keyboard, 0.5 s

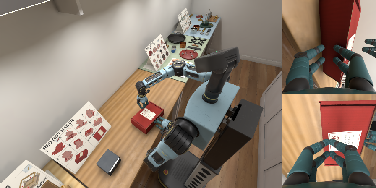R -46 921 731, 1 100 0, 75 -1 -66, 0, tips 19 -5 131, 19 7 131, -19 8 131, -19 -5 131. L 71 1011 619, -63 55 55, -42 -83 36, 22, tips 19 19 131, 19 -19 131, -19 -19 131, -19 19 131. Base. Camera 1059, -5 73 69, 100 7 0

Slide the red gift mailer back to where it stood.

R> thumb 0 -1 0 index 0 2 0 ring 0 -2 0 L> a5 f1 w4 j1
